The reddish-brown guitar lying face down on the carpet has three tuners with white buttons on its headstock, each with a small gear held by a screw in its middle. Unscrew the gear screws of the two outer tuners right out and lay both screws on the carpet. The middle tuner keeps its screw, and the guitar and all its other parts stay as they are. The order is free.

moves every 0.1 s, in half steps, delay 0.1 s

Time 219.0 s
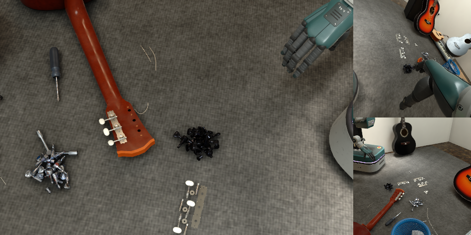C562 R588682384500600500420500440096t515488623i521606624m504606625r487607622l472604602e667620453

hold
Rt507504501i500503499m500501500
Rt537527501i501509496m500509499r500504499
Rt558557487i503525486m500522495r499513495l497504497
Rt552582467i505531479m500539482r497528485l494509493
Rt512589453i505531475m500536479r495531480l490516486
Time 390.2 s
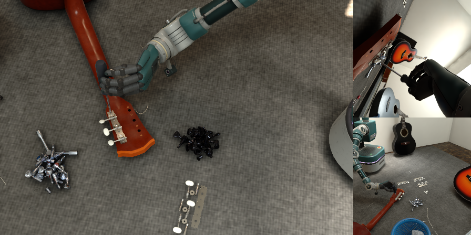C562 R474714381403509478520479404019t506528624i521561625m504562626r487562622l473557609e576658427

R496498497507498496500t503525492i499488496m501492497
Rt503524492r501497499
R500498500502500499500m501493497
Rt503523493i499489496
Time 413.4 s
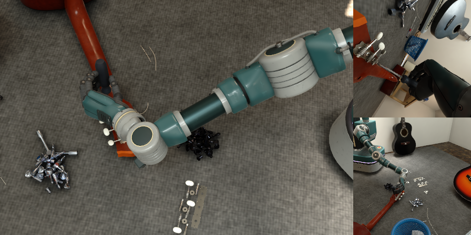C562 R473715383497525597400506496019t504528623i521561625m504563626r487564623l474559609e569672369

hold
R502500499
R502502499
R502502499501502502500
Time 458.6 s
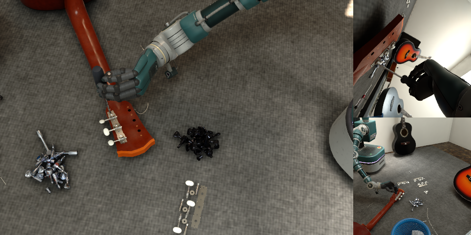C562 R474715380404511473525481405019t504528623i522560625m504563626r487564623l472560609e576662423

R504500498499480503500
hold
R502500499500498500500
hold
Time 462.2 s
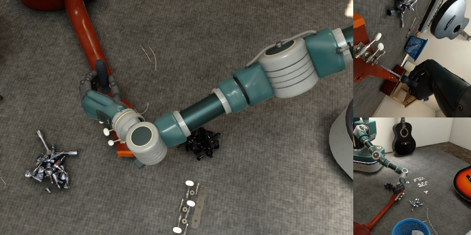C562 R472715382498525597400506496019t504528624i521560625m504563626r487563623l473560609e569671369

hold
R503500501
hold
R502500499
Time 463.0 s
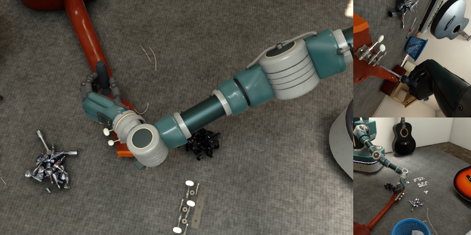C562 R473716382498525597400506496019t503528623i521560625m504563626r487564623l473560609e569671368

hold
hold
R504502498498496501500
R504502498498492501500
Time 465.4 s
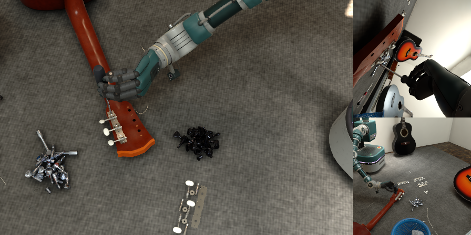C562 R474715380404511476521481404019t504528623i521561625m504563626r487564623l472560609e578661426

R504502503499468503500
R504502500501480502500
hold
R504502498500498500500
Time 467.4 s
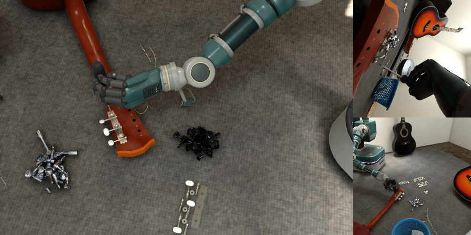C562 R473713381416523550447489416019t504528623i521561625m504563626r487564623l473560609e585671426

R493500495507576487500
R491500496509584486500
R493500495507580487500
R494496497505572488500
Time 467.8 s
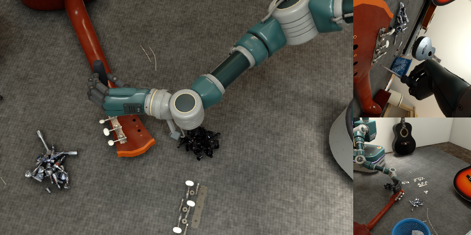C562 R472714382458527586410499456019t504528623i521561625m504563626r487564623l473560609e578680401

R495496498506564490500
R496496497505552493500
R499496498504538495500
R500496500504522498500
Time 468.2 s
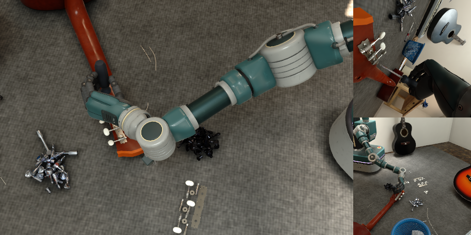C562 R473715382497526596400507495019t504528623i521561625m504563626r487564623l473560609e570674373

hold
hold
hold
hold
hold
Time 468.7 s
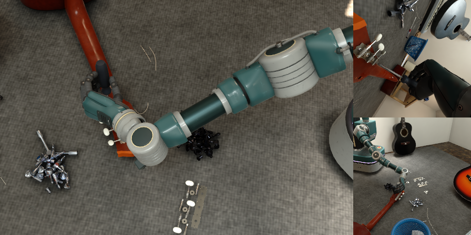C562 R473715382498525597400507496019t504528623i521561625m504563626r487564623l473560609e569671369

R502500499
R502502499
R502502499
R502502499501500502500
R502504499t504523493r501496499
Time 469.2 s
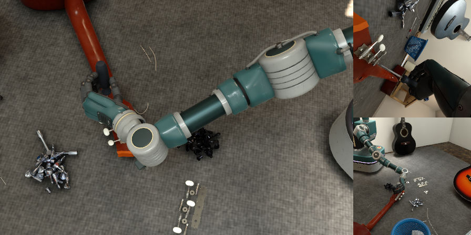C562 R473716382498525597400506496019t504528623i521561625m504563626r487564623l473560609e569671368

hold
hold
R504502498498496501500
R504502498498492501500
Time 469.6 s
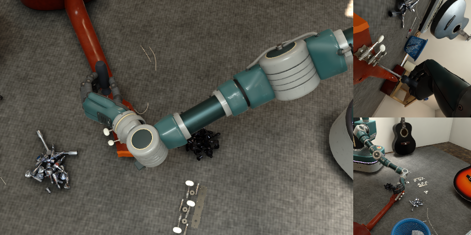C562 R473716382497525597400506496018t503529623i521561625m504563626r488564623l473560609e569671369

R504502500499486503500
R506502499497478504500
R507504501496468505500e526536597
R507504501497458506500
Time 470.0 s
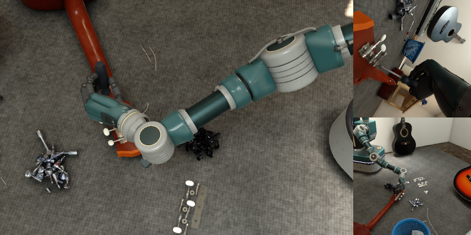C562 R473716381485526595401503484018t503529623i521561625m504563626r488564623l472561609e573678383

R510504502497448506500
R510504502496440509500
R511504503494436510500t507522493i499488495
R511502503494434510500
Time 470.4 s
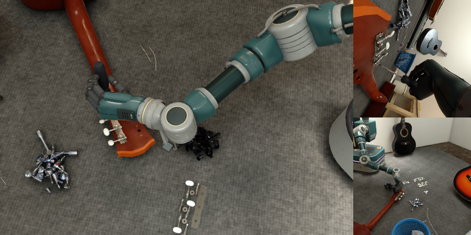C562 R473715381449526582415496448018t503529623i521561625m504563626r488564623l472561609e580679409

R511502503496434509500
R509502504496436509500
R509502504496440509500
R507502505496446509500e509462547
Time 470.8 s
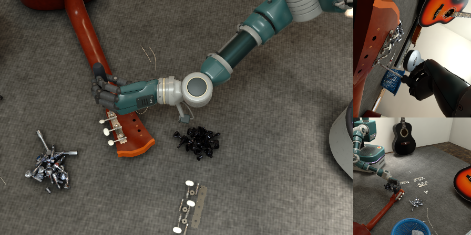C562 R473715380416523550447488416019t504529623i521561625m504563626r488564623l472560609e585671427

R505502504497450506500e495454534
R505502504497452506500
R506502506497454506500
R506500506497450506500
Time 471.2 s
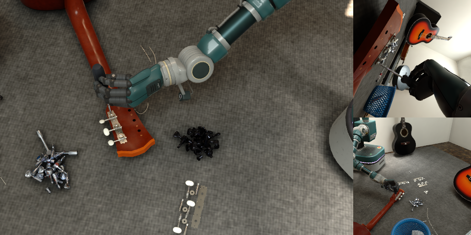C562 R473715380403518518479484404019t504529623i521561625m504563626r488564623l473560609e584663432

R504500507497444508500
R504502507497442508500
R505502504497448506500
R504502503498458505500
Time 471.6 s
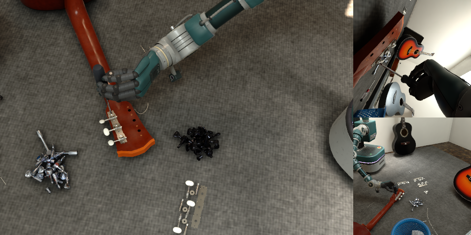C562 R474715380403512480517481403019t504529623i521561625m504563626r488564623l473560609e578661426

R504500503497468504500
R504500500499480503500
hold
hold
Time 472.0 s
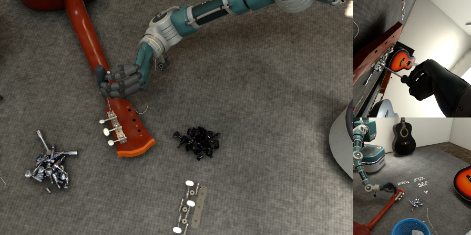C562 R475715380408509461536481409019t504529623i521561625m504563626r488564623l473560609e574665418

hold
R500494500502500499500
R501488502503502501500
R498486501502516499500
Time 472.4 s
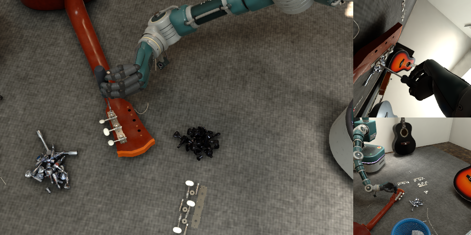C562 R474715380408510462536482409019t504528623i521561625m504563626r488564623l473560609e574664419

R499488498503532496500
R500490496503546494500e528468562
R499494494503554492500e530482548
R501496493504558491500
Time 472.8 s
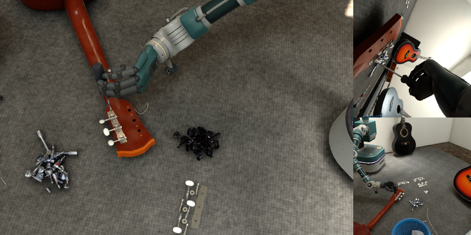C562 R473713381401514491507482402019t504528623i521561625m504563626r488564623l473560609e580658431

R501500493504552491500
R501498493504546491500e528540501
R499498494503544494500
R500498496503544494500
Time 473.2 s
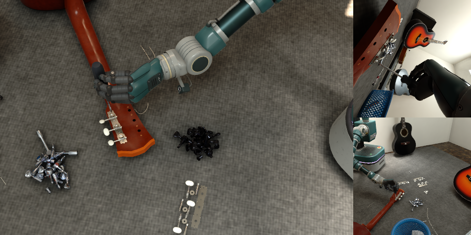C562 R473713380405520525472485405019t504528623i521561625m504563626r488564623l473560609e585665432

R498498496505550493500e494532467
R495498496506558490500
R494500494507564487500
R493500495507574487500
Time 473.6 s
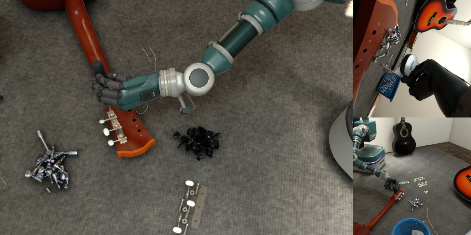C562 R473714381424525560437491423019t504528623i521561625m504563626r488564623l473560609e583672423

R491498496507584487500
R493498495507582487500
R494496494507572487500
R494496497506562490500
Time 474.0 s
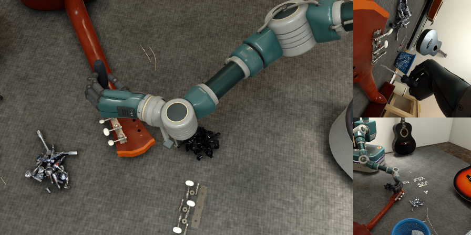C562 R473714382469527591405502468019t504528623i521561625m504563626r488564623l473560609e575679393

R495496498505552493500
R499498498504538495500
R502496499504522498500t504522493i500488496m500493497
hold
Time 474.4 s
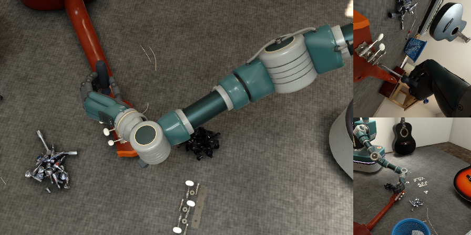C562 R473715381497525597400507496019t504528623i521561625m504563626r488564623l473560609e569672370

hold
R501496502
hold
hold
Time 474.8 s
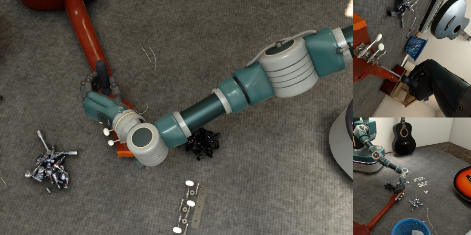C562 R473715382498525597400507496018t504528623i522560625m504563626r488564623l473560609e568671370

hold
R499498503
R497498504
R496498502
R500500500
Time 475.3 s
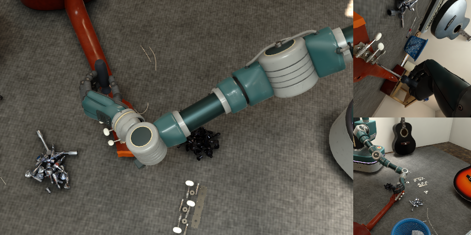C562 R472715382498525597400507496018t504528623i522560625m504563626r488564623l473560609e568670369

R502500499
hold
R502498499
R502502499
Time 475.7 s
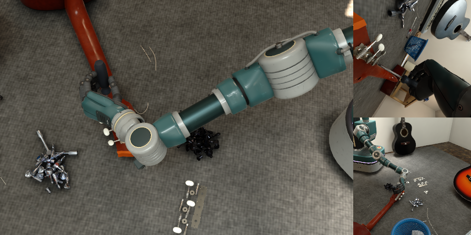C562 R472715382498525597400507496018t504528623i522560625m504563626r488564623l473560609e568670368

R502504499499500503500
hold
R502502499
hold
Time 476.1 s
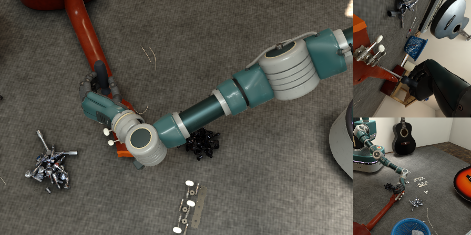C562 R472716382498525597400506496018t503528623i522560625m504563626r488564623l472561609e568670367

hold
Rt507523493i499490496m500494498l501499500
hold
R504502500500496500500
R504502500498492501500
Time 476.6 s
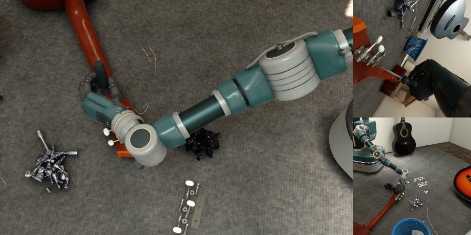C562 R472716382497525597400505495018t503528623i522560625m504563626r488564623l473560609e568671368

R504502500499486503500
R504502500497478504500
R507504501496468505500
R507504501497458506500e531528610
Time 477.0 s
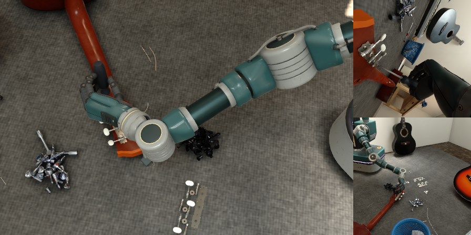C562 R472716382481526595402502480018t503528623i522560625m504563626r488564623l473560609e572678383

R509504500496448509500
R510504502496440509500
R512502501496436509500
R512502501494436510500
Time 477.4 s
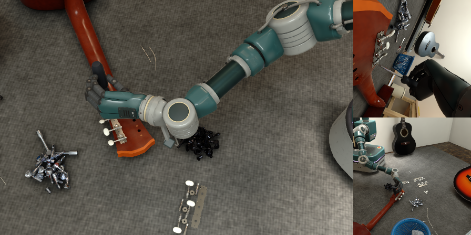C562 R472715381444526579418495443018t503528623i522560625m504563626r488564623l473560609e579678408

R511502503494436510500
R509502504494436510500
R509502504496442509500t508523494l501500500
R508502503497448508500e511468546
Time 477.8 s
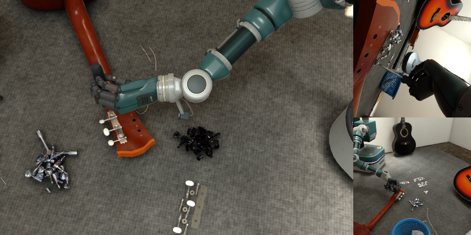C562 R473715380414523546450487414018t504528623i522560625m504563626r488564623l473560609e584671426

R506502503497452508500
R506502503497454506500l499500500
R506502506497456506500
R505502504497454506500
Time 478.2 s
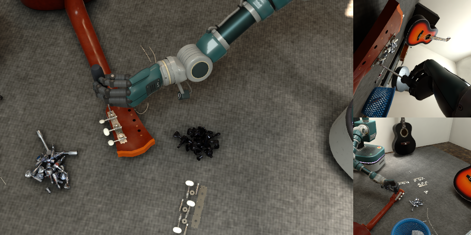C562 R473715380403518516481484403019t504528623i522561625m504563626r488564623l473560609e584665432

R506500506497446508500
R506500506496442509500
R507502505497444506500
R506502503498452505500
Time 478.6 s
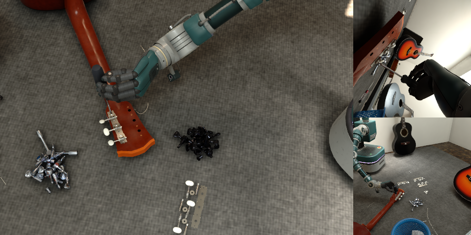C562 R474715380403512479519481404019t505528623i522561625m504563626r488564623l473560609e578661427

R504502503499466503500
R504502500499478503500
R504502500501488502500
hold
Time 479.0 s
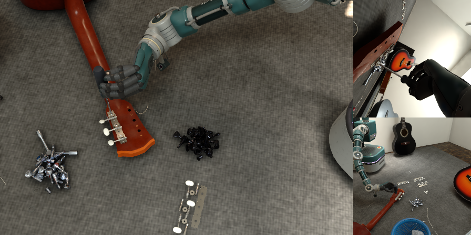C562 R474715380408509461536481409019t504528623i522561625m504563626r488564623l473560609e574665418

hold
hold
R502494499
R501488502500502500500
R500488500502516499500
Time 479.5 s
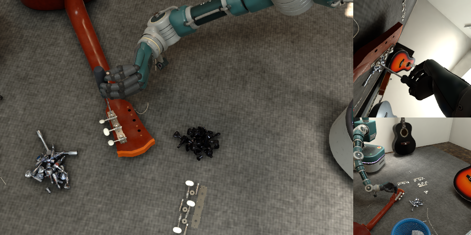C562 R474715380408510461537481409019t505528623i522561625m504563626r488563623l473560609e574664419

R499488498503532496500
R500492496503546494500t505523492r500497499e528468562
R498494496504554491500
R499498494504558491500
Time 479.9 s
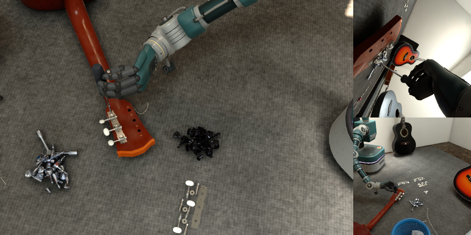C562 R473713380402513485512482402019t505528623i522561625m504563626r488563623l473560609e580658431

R501498493504552491500
R501500493504544491500
R500498496503540494500
R500500496503540494500
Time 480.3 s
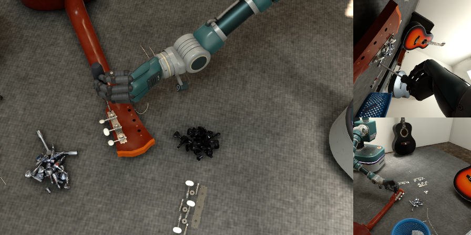C562 R473713380404520520477485404019t505528623i522561625m504563626r488564623l473560609e586666432

R498498496503546494500
R494496497504554491500
R494500497508562489500
R494500497507572487500
